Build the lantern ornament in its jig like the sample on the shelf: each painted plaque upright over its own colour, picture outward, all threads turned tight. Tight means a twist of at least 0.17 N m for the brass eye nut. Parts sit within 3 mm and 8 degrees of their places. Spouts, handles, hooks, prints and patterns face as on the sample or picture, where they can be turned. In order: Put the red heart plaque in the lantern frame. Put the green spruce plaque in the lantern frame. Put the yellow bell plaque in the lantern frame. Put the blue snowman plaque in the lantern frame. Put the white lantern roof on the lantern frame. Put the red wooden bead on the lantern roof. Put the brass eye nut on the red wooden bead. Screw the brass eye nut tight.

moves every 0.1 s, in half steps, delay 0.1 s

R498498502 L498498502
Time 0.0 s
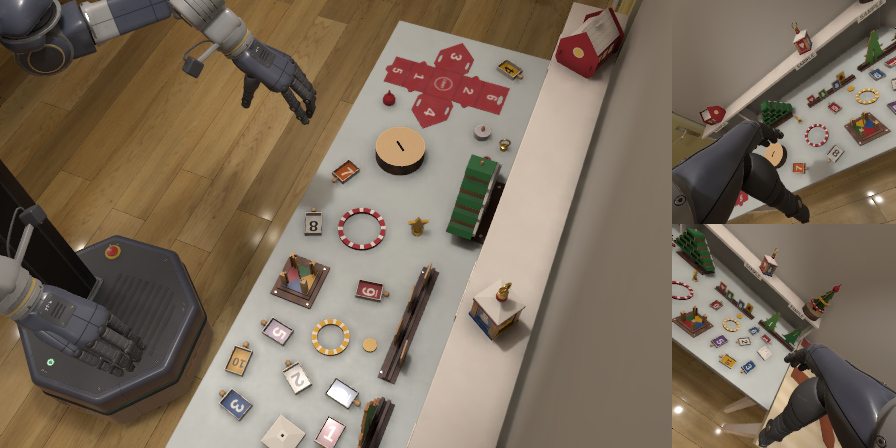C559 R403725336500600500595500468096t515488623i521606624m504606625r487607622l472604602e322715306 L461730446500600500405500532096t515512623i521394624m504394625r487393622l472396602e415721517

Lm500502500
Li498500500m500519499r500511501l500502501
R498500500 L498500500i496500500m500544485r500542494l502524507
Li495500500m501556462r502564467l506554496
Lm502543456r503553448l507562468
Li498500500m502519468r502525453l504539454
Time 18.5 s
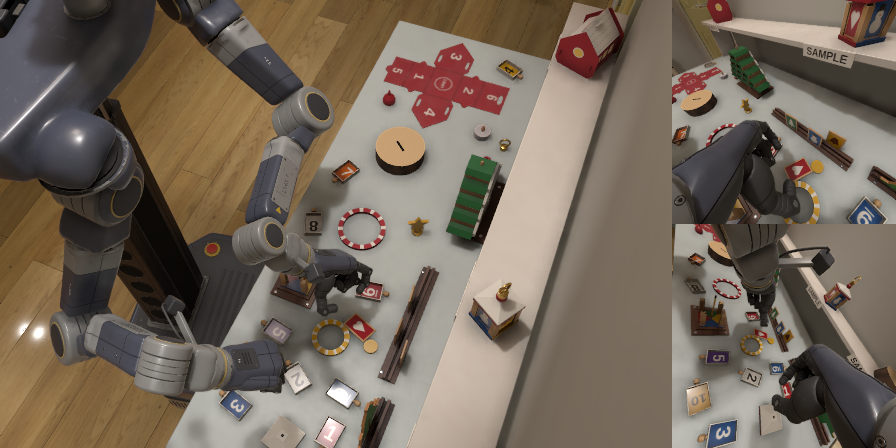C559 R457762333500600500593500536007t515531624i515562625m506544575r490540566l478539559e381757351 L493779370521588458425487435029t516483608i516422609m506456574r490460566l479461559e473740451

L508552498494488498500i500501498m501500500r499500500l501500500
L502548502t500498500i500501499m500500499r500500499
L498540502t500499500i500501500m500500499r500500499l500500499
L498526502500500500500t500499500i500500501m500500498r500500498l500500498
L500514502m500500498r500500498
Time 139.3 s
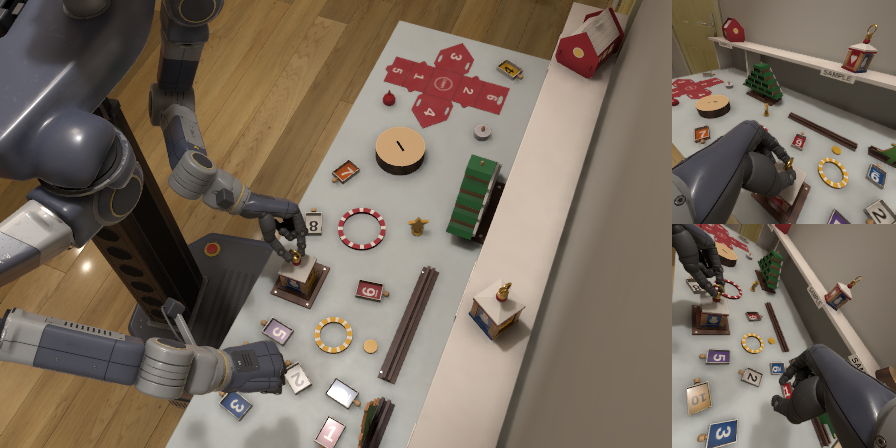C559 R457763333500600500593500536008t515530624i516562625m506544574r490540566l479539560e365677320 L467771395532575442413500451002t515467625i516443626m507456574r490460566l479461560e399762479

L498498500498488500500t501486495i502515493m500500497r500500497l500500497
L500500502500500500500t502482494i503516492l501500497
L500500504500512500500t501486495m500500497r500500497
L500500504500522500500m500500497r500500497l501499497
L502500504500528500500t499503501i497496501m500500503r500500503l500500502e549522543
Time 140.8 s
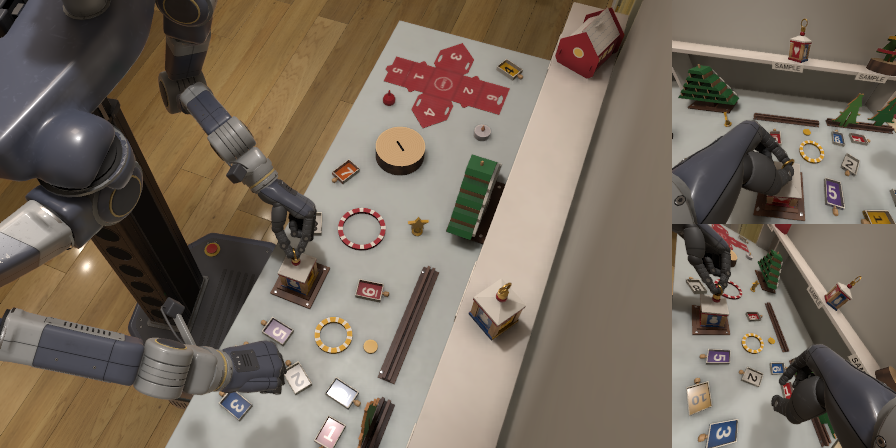C559 R457763333500600500593500536008t515530624i516562625m506544574r490540566l479539560e365677320 L468771395493574434400500510000t515461623i517450624m507456566r490459558l479459553e405765493

L508504498500568500500t501499500i500499500m500500509r500501508l501502507
L508502496500574500500t501492498i501505498m500500506r499500505l501501505
L506502494500580500500t500497499i500499500m500500504r499500503l500500503
L506502494500586500500t500491497i501506498m499500500r499500500l500500499
L504502494500588500500t501485495i502512495m500500497r500500497l500500498
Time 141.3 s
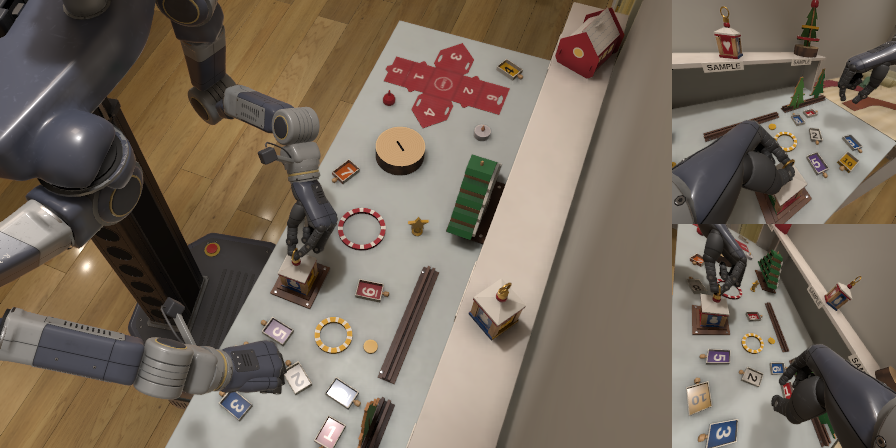C559 R457763333500600500593500536008t515530624i516562625m506544574r490540566l479539560e365677321 L469771394454575452428500569000t515462624i517451624m507456572r490459564l479460558e425768488

L504502494502590500500t502482493i503515493m500500497r500500497
L500502492502590500500m500500497r500500497l501499498e648446459
L498502492500590500500m500500497r500500497l501499498e635430448
L498502494500586500500m500500497l501499498
L496502494502580500500m500500497r500499497l500500498
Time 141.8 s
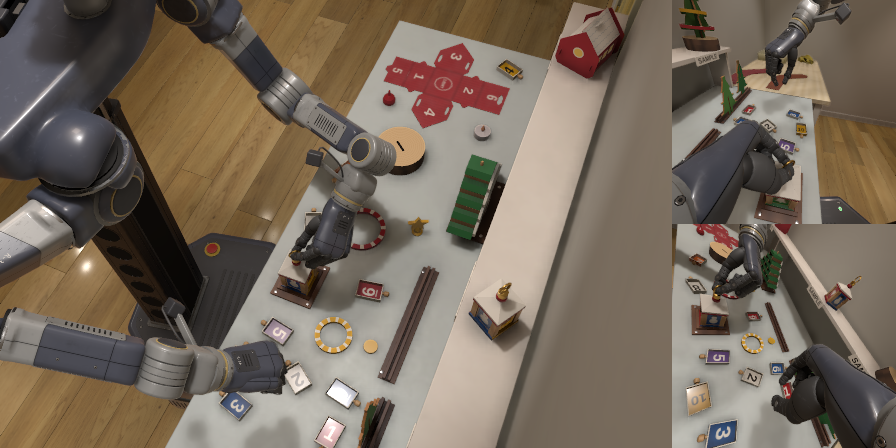C559 R457763333500600500593500536008t515530624i516562625m506544574r490540566l479539560e365677321 L469771393433575503504500600000t515461624i517452624m506456569r490460561l479460556e465757479

L496500494500566500500m500500497r500499497l500500498
L496500496500546500500m500500497l500500498
L498500500500526500500m500500497r500499498l500499498
L498500504500510498500t501485495i502512495m500499498r500499498l500499498
L498500504500502498500t501490497i501508497m500499498
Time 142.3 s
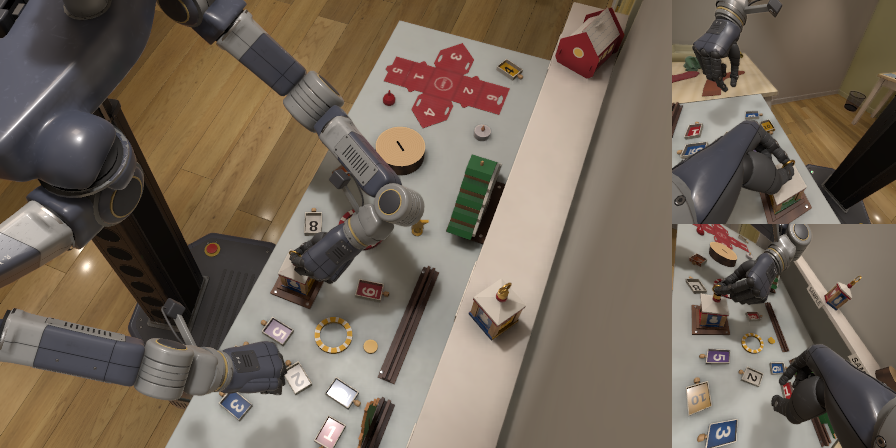C559 R457763333500600500593500536008t515530624i516562625m506544574r490540566l479539560e365677321 L468771393444574537555500584000t515461624i517452624m506456564r490459557l478459552e477742461

Lt501494498i501503499r500499499
Li501504498
Lt501495498i500501499m500500502r500500501l500500501
Lt500499500i499498500m500501506r500501504
Lt500504501i499493501m500500505l501502505
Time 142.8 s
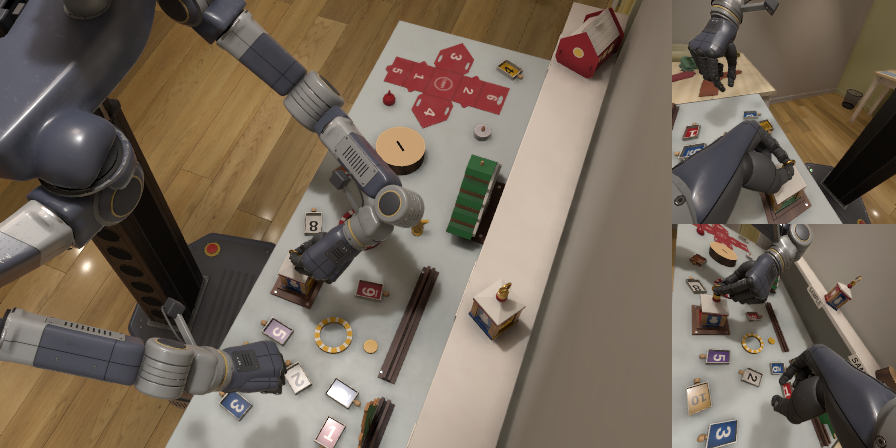C559 R457763333500600500593500536008t515530624i516562625m506544574r490540566l479539560e365677321 L468771393444574537556500583000t515461624i517451624m506455563r490458556l478458551e477741461

Lt500512501i498486501m500503505r500501506l500501503
Lt500515501i498483501m500502504l501502506
Lt500512500m500501504r500500504
Li500492500r500500502l501501504
Li500497500m500499502r500500502
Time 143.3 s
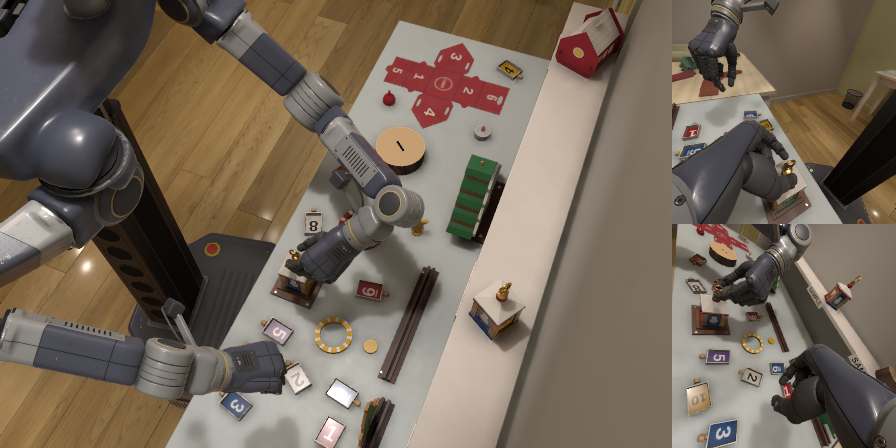C559 R457763333500600500593500536008t515530624i516562625m506544574r490540566l479539560e365677321 L469771393444574537556500583014t515474625i515433625m506458571r490459563l479461558e477742461

Lm500499502l500500501
Lr500501501
Lr500501501
L500500502500490500500
L500500504500476500500
L501500510500454500500
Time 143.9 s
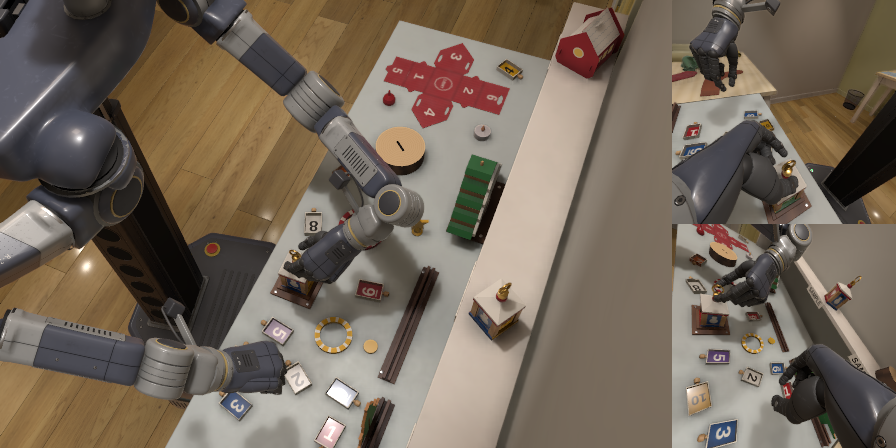C559 R457763333500600500593500536008t515530624i516562625m506544574r490540566l479539560e365677321 L469771393443574536553500585018t515477624i515430626m506457574r490460566l479461559e477742462

L503500512500432500500
L501500514500414500500
L499500514500404500500
L495498514500400498500
L493496512500400498500
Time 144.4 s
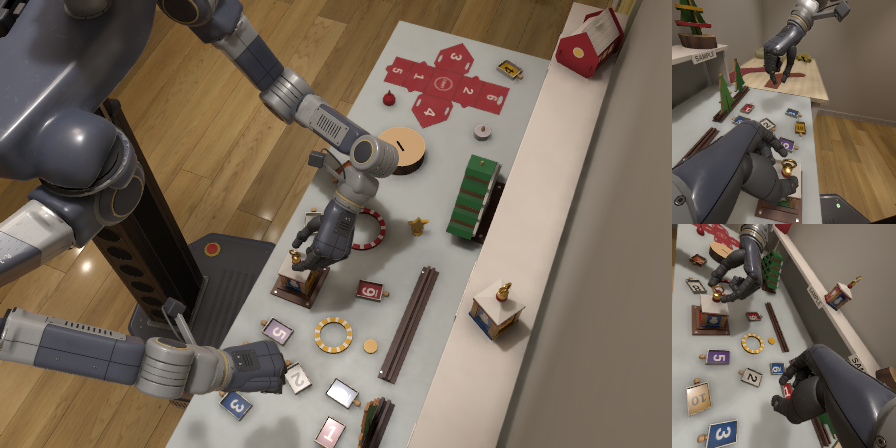C559 R457763333500600500593500536008t515530624i516562625m506544574r490540566l479539560e365677321 L469772394433574493488499599018t515477624i515430626m506457574r490460566l479461559e458760482

L491496511498402500500
L491498511500406500500
L491500511500416500500
L488500507500428500500
L488502505502434500500e427484514
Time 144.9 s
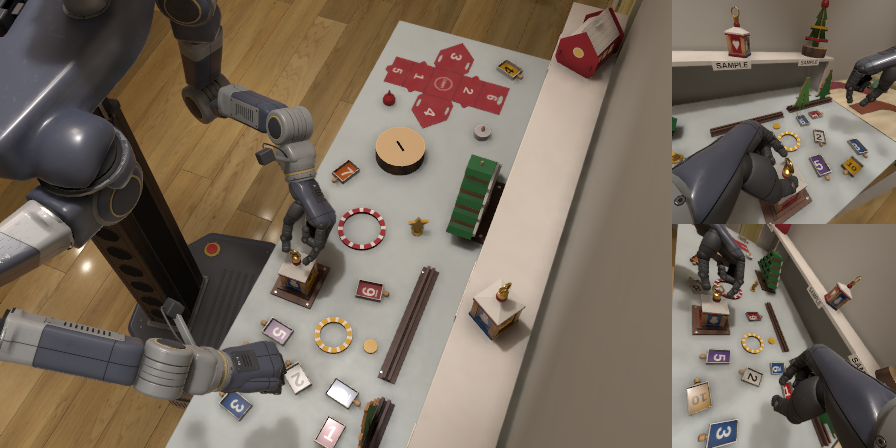C559 R457763333500600501593500536008t515530624i516562625m506544574r490540566l479539560e365677320 L469771395465574443414500552018t515477624i515430626m506457574r490460566l479461559e416767490

L488502503502438500500t500495500i500505500e444486505
L488500503500438498500e464490498
L488500501500438498500t500495500i500506500e487498491
L492500500500440500500t500496500i500506500e531510484
L496498502500448500500t500496500i500506500e553516479
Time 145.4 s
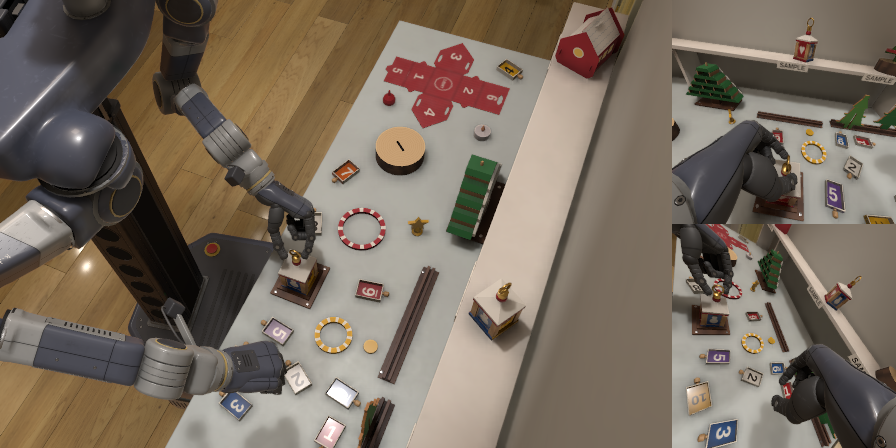C559 R457763333500600500593500536008t515530624i516562625m506544574r490540566l479539560e365677320 L467772395500575433400499499012t515473624i515434626m506457574r490460566l479461559e402764491

L496500504500456498500t500496500i501506500
L494502502500460498500t500496500i501506500
L492500498500462500500t500496500i501506500
L492498498500466500500t500495500i501506500
L494498498500474500500t500495500i501507499
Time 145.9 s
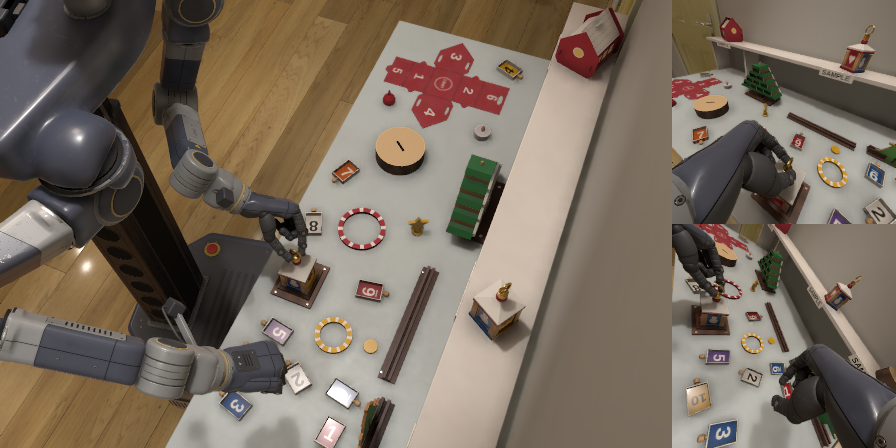C559 R457763333500600500593500536008t515530624i516562625m506544574r490540566l479539560e365677320 L467772395532575442412500452002t515467624i516443626m506457574r490460566l479461559e400763480

L498498500500486500500t500499500i500503499
Lt500493497i501509496m500500499r500500499l500500499
Lt501486494i502514494m500500497r500500497l501500497
L498500502498504500500t501484494i502514494
L500500502498512500500t500493498i501508497m500500497r500500497
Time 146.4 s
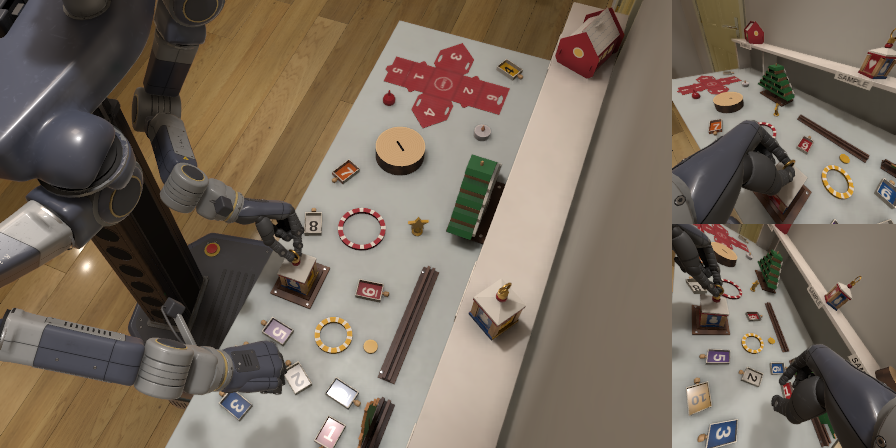C559 R457763333500600500593500536008t515530624i516562625m506544574r490540566l479539560e365677320 L467771395539575446419500441000t515462623i517449625m506456573r490460565l479461558e394760474

L502500504500522500500t501495499i501506498m500500497r500500497l501500497
L502502506502534500500m500500497
L502502504500542500500m500500497r500500497e564526560
L504500502500546500500t500495498i501508497m500500497r500500497l500500498e554516557
L504498500500548502500t500493497i502510496m500500497e509500542
